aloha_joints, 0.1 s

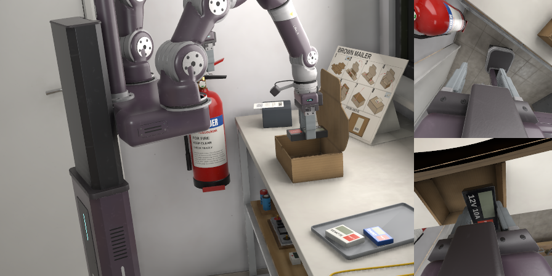R joints -8 35 30 88 -1 27 30, 460 -133 131, 0 -1 -100, -35 -94 1, 58. L joints 24 5 23 113 0 39 -24, 354 317 286, 1 0 -100, 0 -100 0, 70. Torso joints 791. Base. Camera -494 -1555 676, 39 87 -30, 90 -43 -10
[0.412, 0.081, 0.406, 1.964, 0.003, 0.682, -0.418, 0.74, -0.145, 0.610, 0.522, 1.540, -0.024, 0.471, 0.523, 0.61, 0.791, 0.000, 0.000, 0.000]

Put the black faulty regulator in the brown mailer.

[0.412, 0.081, 0.406, 1.963, 0.005, 0.683, -0.419, 0.74, -0.216, 0.755, 0.484, 1.396, -0.005, 0.503, 0.577, 0.55, 0.791, 0.000, 0.000, 0.000]
